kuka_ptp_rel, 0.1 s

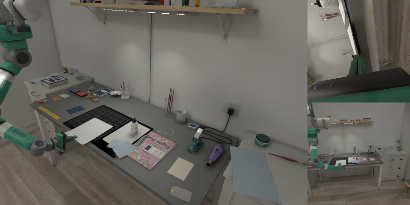R joints 79 49 -120 84 133 -60 -22, 352 84 15, -2 96 -26, 0 -26 -96, 2. Torso joints 258. Base. Camera 1364 -378 811, -55 70 -46, 78 63 3

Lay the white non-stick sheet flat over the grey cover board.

PTP_REL {A1 0.38, A2 0.44, A3 0.06, A4 1.26, A5 0.00, A6 0.22, A7 0.79}
GRIP(0.0)
